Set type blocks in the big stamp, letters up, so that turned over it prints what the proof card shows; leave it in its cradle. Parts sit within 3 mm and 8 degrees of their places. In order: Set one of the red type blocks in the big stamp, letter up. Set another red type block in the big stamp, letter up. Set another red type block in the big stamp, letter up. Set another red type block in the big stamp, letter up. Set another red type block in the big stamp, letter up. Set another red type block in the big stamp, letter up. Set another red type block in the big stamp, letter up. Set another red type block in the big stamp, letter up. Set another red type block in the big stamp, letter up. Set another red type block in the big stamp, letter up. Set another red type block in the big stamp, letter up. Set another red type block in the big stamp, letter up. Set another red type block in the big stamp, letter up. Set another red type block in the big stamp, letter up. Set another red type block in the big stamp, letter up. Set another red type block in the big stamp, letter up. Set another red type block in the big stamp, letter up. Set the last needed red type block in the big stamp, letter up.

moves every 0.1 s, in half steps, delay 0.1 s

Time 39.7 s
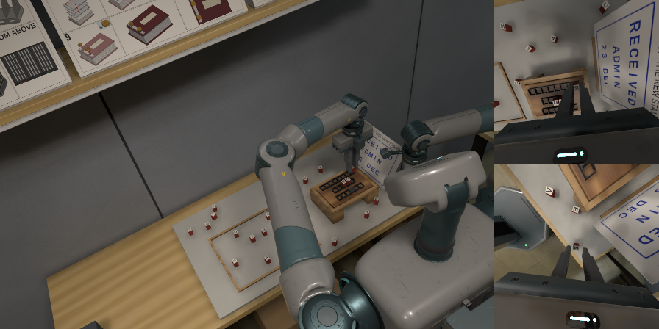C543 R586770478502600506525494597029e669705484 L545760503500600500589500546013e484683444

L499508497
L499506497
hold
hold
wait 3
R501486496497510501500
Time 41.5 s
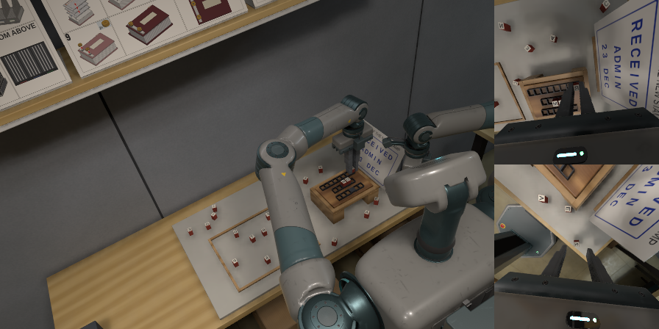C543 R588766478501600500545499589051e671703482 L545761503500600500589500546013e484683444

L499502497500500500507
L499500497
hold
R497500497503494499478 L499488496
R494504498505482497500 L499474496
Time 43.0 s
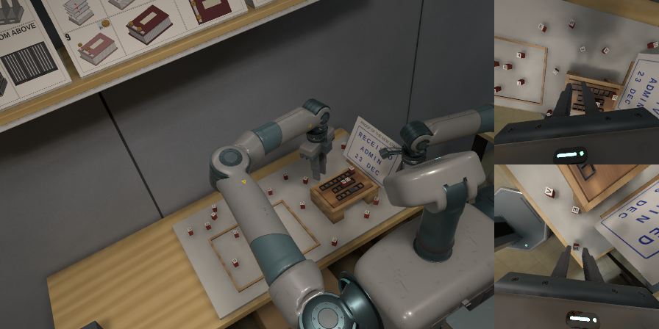C543 R586770478502600506526494596029e669705484 L513752492500600501562499579023e456674433

L328490434498432499504
L326492433497432501500
L325492435497432501500
L327492436497432501500e401488394
L333494437500434500500
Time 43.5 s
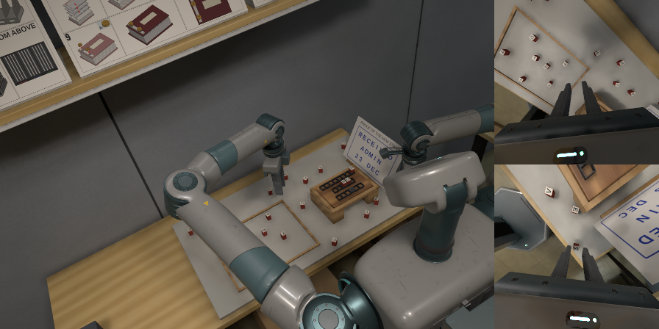C543 R586770478502600506526494596029e669705484 L476750478500600500515500599027e426671409

L345498441500438500500
L373506450498450499500
L411512464497466501500
L448512478499480502500
L476508488499490502500
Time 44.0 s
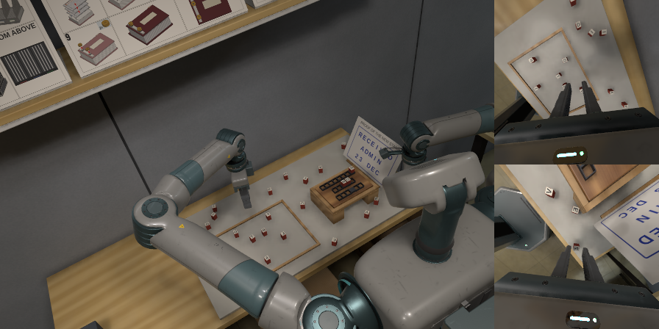C543 R586770478502600506526494596029e669705484 L452752470501600500483500599027e414672394

hold
L497500497
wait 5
L501498498
hold
hold
R501514498
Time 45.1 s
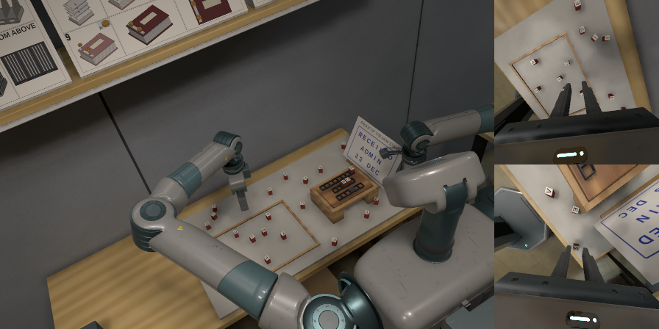C543 R586770478502600506526494596029e669705484 L451752470500600500481500598027e414672394

R501528498500502500500 L501498498
R501540498
R501542498
R501532498
R501520496
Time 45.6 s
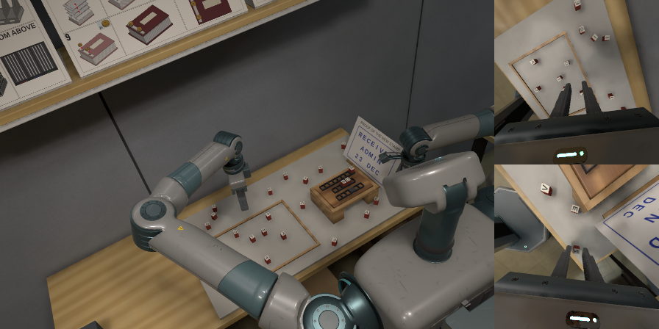C543 R586777478502600505527494596029e669708483 L451752470500600500481500598027e414672394

hold
R499502497502500501481
hold
hold
hold
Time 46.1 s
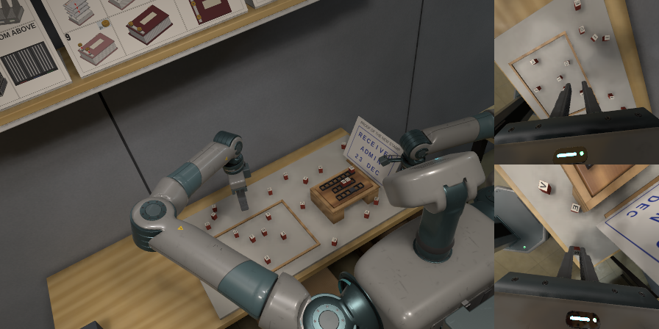C543 R586778478502600506526493596015e669709483 L451752470500600500481500598027e414672394

R499496497
R496480499
R490460499500494500500
R465430506497476501500
R433406513496456501500e434458544
R395396522494434500500
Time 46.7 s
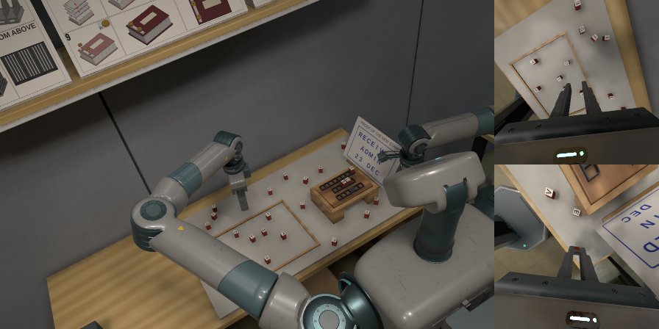C543 R584772479501600506520494598015e668707484 L451752470500600500481500598027e414672394

R364398527494416498500
R349418528494410498500
R349444528496412499500
R378476521496432499500
R416502514497452501500
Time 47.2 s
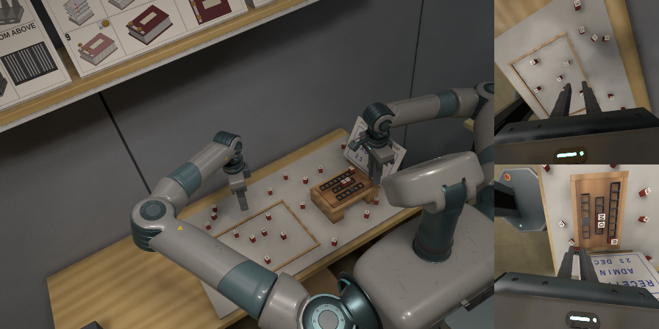C543 R557756485501600501466499594015e643700497 L451752470500600500481500598027e414672394

R456512507499474502500
R480512502
hold
hold
R501502498
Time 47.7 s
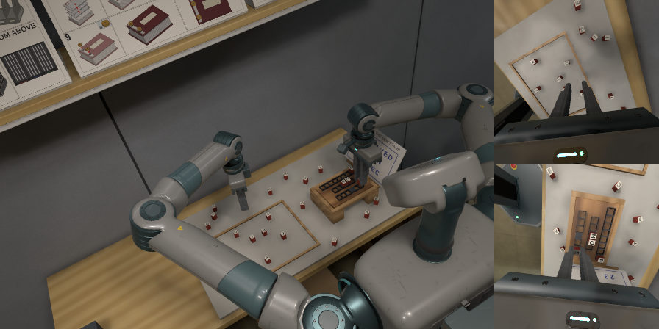C543 R549757486500600501452499588015e632701500 L451752470500600500481500598027e414672394

hold
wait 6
R503498499
hold
hold
hold
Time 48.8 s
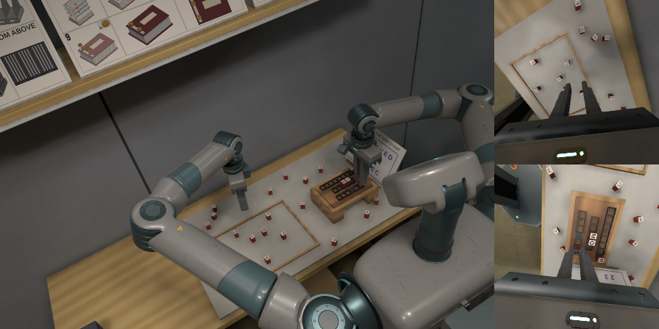C543 R549757486500600500452499588015e632701500 L451752470500600500481500598027e414672394

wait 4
R501500498500502500500
R501504498
R501508498
R501510498
R501510498
R501512496
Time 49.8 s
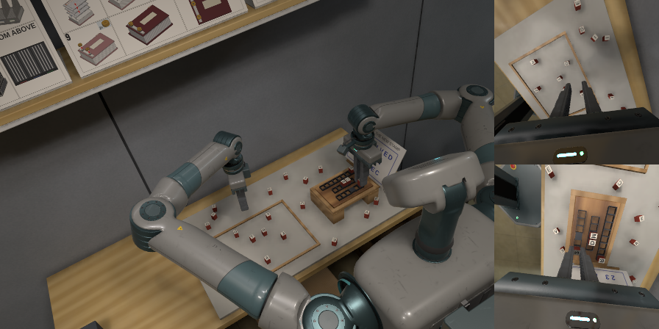C543 R549759486500600500453500588015e632702500 L451752470500600500481500598027e414672394

R501514496
R501510496
R501506496500500500500 L501498498
hold
hold
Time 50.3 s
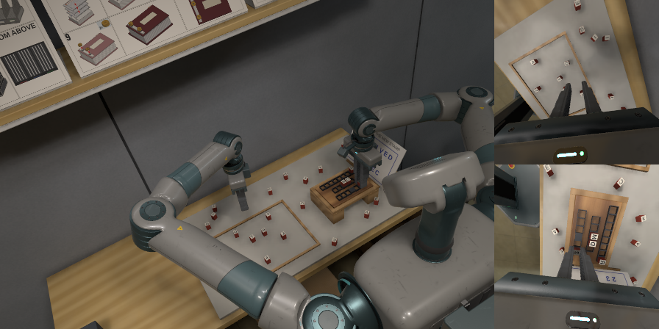C543 R549761486500600501453499588015e633703500 L451752470500600500481500598027e414672394

hold
R501498498500500500500
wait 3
R501498498500500500514
R501498498500500500507
hold
hold
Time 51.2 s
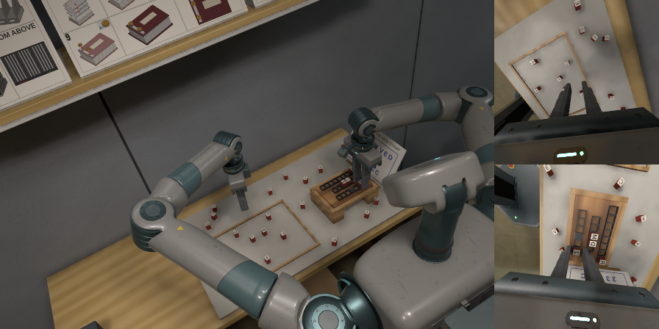C543 R549761486500600501453499588022e633703500 L451752470500600500481500598027e414672394

R501494498
R501480498
R498470493500502500500
R492466485500508500500
R478476464500520500500
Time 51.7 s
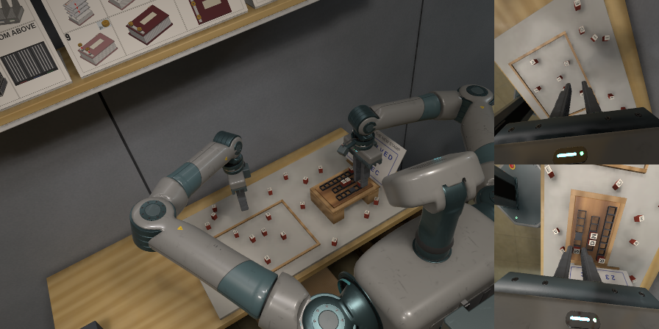C543 R549758486500600501453499588022e632702500 L451752470500600500481500598027e414672394

R455494429500542500500
R432512395500562500500
R415528371500578500500
R405540355500588500503
R401546347498592499500
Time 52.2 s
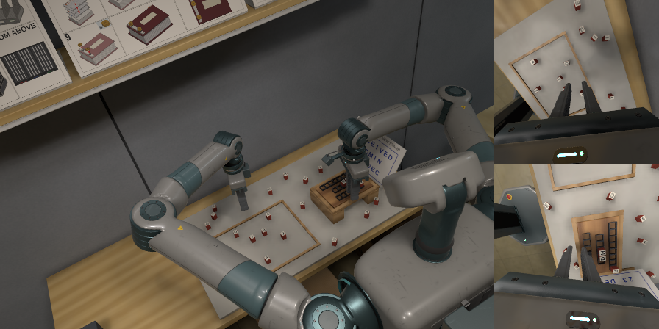C543 R536760467500600501492499600024e611703503 L451752470500600500481500598027e414672394

R406548353498590499504
R420548374497576501500
R442544404499558502500
R466532441499536502500
R484520472
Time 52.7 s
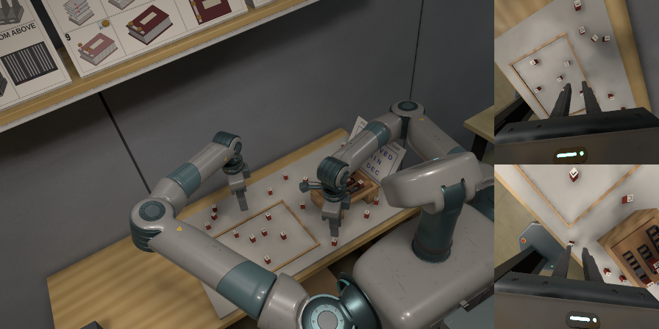C543 R521769444501600501539499592028e584710499 L451752470500600500481500598027e414672394

hold
hold
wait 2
R503498499
hold
R504498499
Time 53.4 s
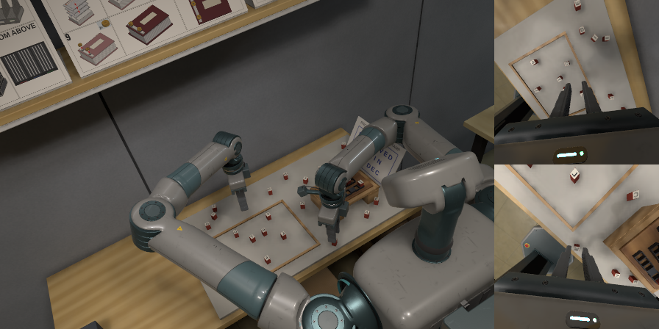C543 R520770443501600501542499591028e582711499 L451752470500600500481500598027e414672394

hold
hold
hold
R500514500
R497528501
R497540501
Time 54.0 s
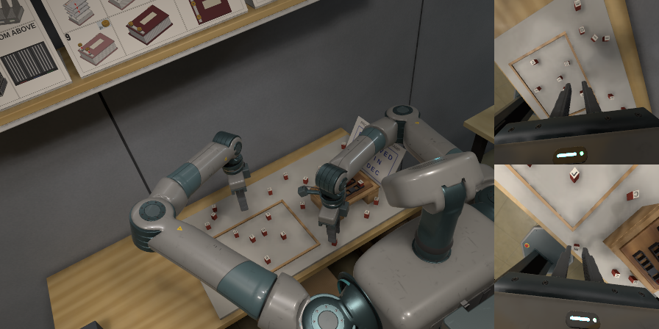C543 R521771443501600501542499591028e583711499 L451752470500600500481500598027e414672394

R499540502
R502532501
R503520499
hold
R501504498500500500481
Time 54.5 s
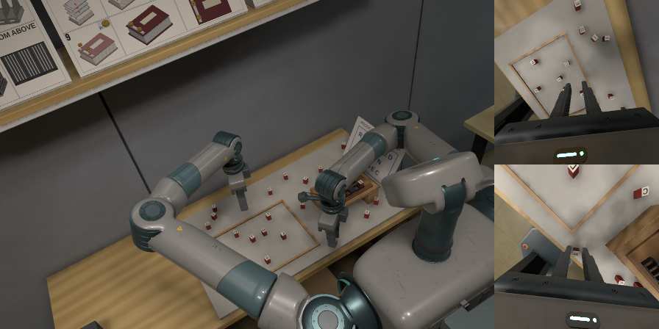C543 R520778444501600501542499591028e583716498 L451752470500600500481500598027e414672394

hold
hold
hold
R503496499 L500500500500502500500
R502484501500498500500e501486503 L486506504500512500500
R505466506500496500500e505470506 L465516512500530500500
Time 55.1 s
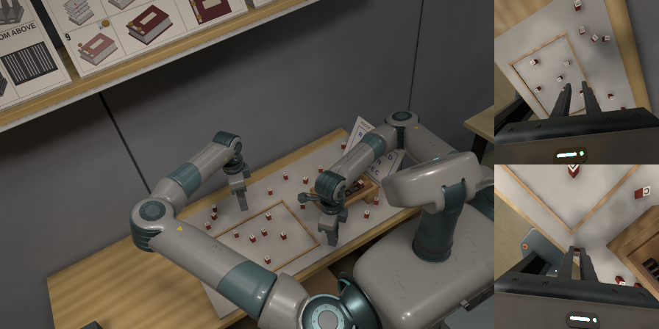C543 R520778444501600500542499591015e583716498 L451752470500600500482500598027e414672394

R510442522500486500500 L432532525500556500500
R517420545500476500500 L403548537500580500500
R529412576500460500500 L381560545500596500500
R539412604500448500500 L374566547502602501500
R549422626500438500500 L389564541502592501500
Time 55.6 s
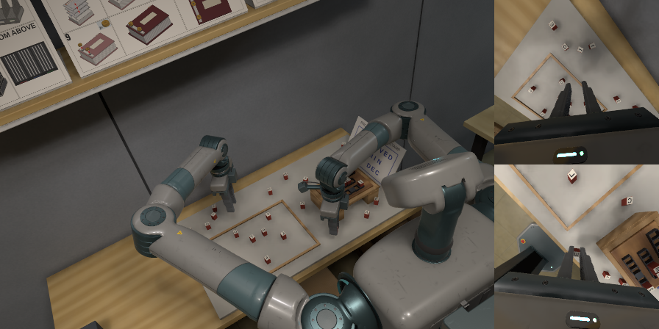C543 R523766452501600501528499596015e592705501 L435760476501600499526501597027e412682395

R555432641500432500500 L413558531501574503500
R557442648500430500500 L443542520501548503500
R557448652502430501500 L469526511503526503500
R557454652502430501500 L488512505
R555462645502434501500
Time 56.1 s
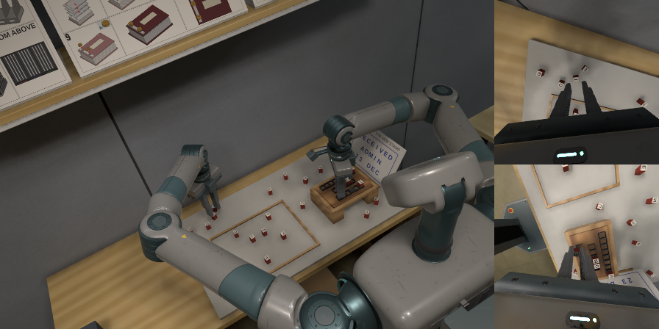C543 R533753480500600500483500598015e615698503 L421770481500600499562500578027e413689397

R546486619502446501500
R535510589502458501500 L501500498500500500500
R521532553
R511542526503486499500
R503536509
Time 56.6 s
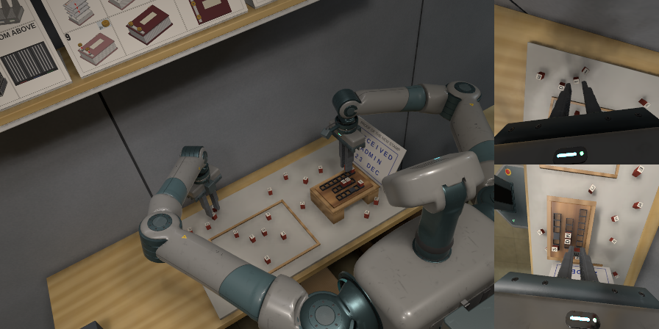C543 R540752499500600500454500589015e624699502 L420770481500600500563500578027e413689397

R501522503
R501510498
hold
hold
hold
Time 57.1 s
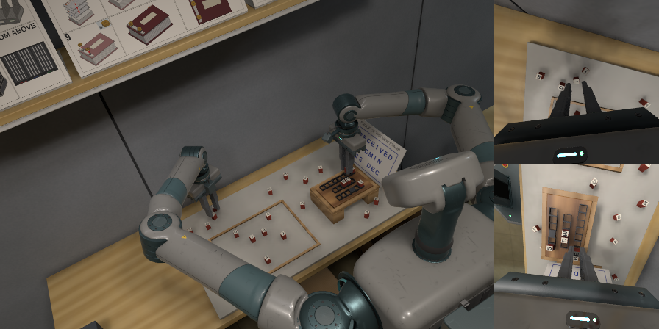C543 R540757500500600501452499588015e624702501 L420771481500600500563500578027e413689397

hold
hold
hold
R499498497
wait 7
R503500499
R504502499500502500500
R506504500
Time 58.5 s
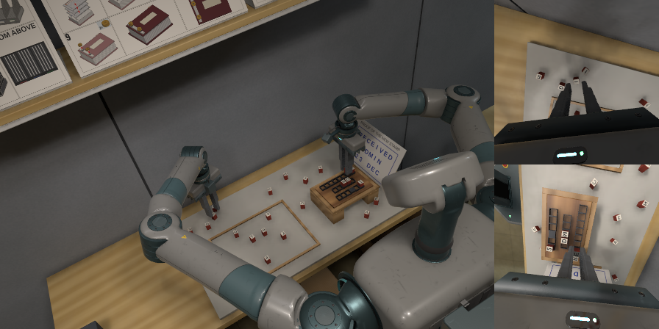C543 R540757500500600501452500588015e624702501 L420771481500600500563500578027e413689397

R504508499
R503510499
R501512498
R501510498
R501512498
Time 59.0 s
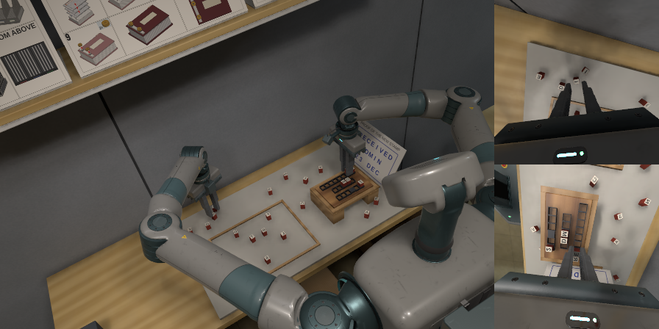C543 R541759501500600501452500588015e625703501 L420771481500600500563500578027e413689397

R503508499
hold
R501502498
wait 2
L500512500500498500500
L497528501500494500500
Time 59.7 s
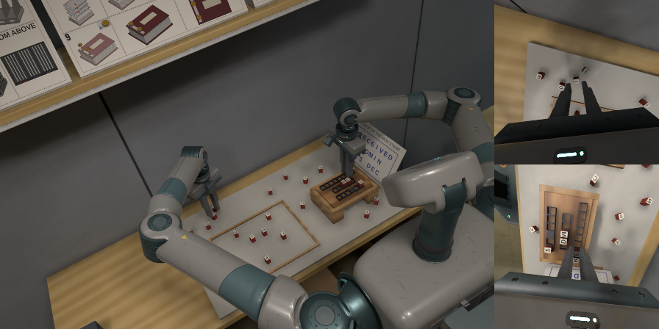C543 R541761501500600501453499588015e625704501 L420770481500600500563500578027e413689397

L497540501
L499542502
L500532500
L503518499
L501508498
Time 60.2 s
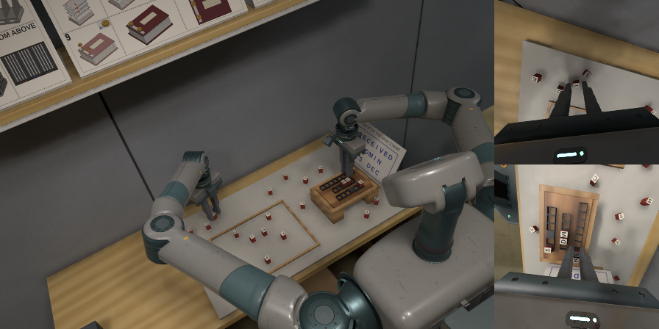C543 R541761501500600501453500588015e625704501 L420777482500600499561500580027e413693398

R501500498500500500514 L503502499500500500482
R501500498500500500507 L501500498
hold
hold
R501496496 L503496499
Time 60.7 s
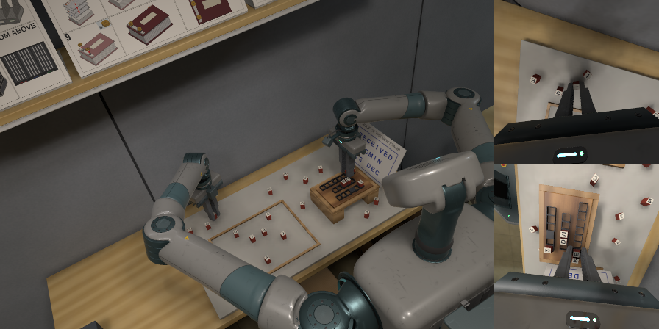C543 R541761501500600501453500588022e625704501 L420778482500600499561500580015e413693398

R501482496 L505484497502502501500
R503468499e497482501 L513466498502506501500
R507456504502504501500e502476501 L542446499500522500500
R515450511502510501500e511470499 L580434500500542500500e510478509
R534436532500524500500 L625434501500564500500e524460531
R557422553500538500500 L659442501500580500500e533462542
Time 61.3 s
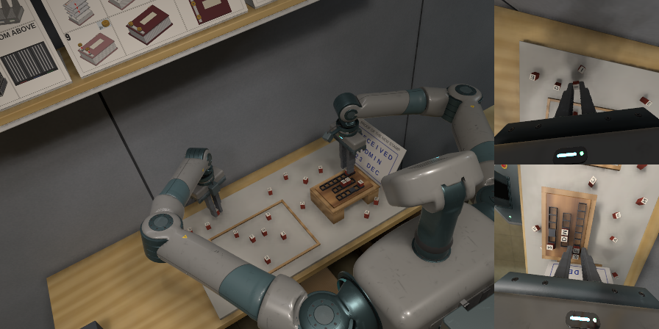C543 R542755502500600501455499589022e626699501 L427770482500600500571500571015e414689399

R577406574499552502500 L677446503498590499500e546456554
R594402588500564500500e569436482 L686450502498596499500e552468560
R604410597500570500500e570438478 L688450502498598499500
R610424604500572500503e563450478 L689452500498598499500
R615450607500572500500e563476478 L688450502501598498500
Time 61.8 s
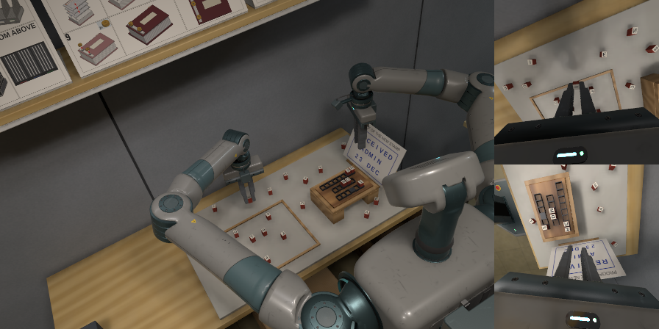C543 R558738518500600500492500600022e640688498 L462760483499600500599501516015e424681410

R618474612502570501500e557492480 L688452502501598498500
R613498607503566499500e545504485 L688456502501598498500
R600518594503556499500e533510489 L690462501500598500500
R571542566501540498500e521520494 L690470501500598500500
R544564539501526498500e516526495 L689482500498596499500
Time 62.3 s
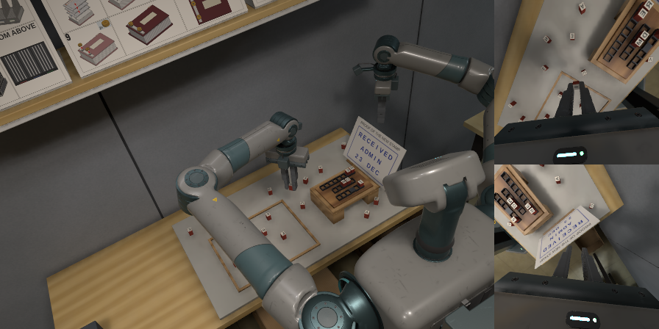C543 R579735539500600500536500593025e650688494 L499752484499600500587501451015e442676425

R522578517 L670498501499586497500
R506580506 L643516499499574497500
R500568500 L597532499501550498500
R499552497 L556540496501530498500
L524534497
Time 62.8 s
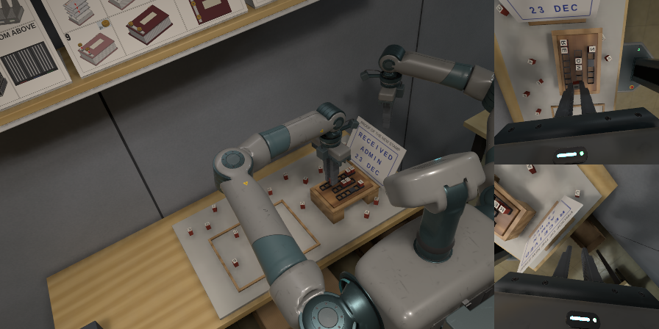C543 R583749543501600500543500590025e652694494 L528754485499600499551500414015e460680436

R499514496 L509520499
L503510497
hold
hold
L499498497
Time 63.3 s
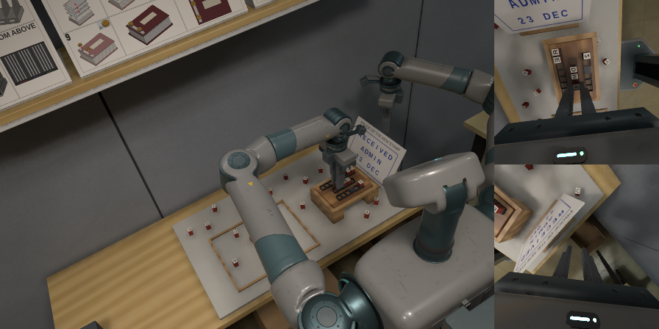C543 R584752542501600500543500590025e652695493 L530758485500600499548500412015e461682436

hold
hold
hold
hold
R497496497
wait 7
L501498498
L504498501502502501500
